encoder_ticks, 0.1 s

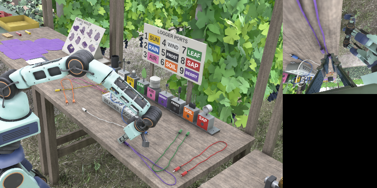R joints 55 61 -2 66 24 88 19, 391 -338 51, 1 65 -76, -99 -9 -10, 11. Torso joints 367. Base. Camera -387 -1300 922, 60 66 -45, 75 -66 5
2670,2741,2030,2800,2316,3053,2260,11,367,0,0,2048

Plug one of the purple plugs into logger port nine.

2652,2636,2060,2921,2312,2925,2153,0,367,0,0,2048
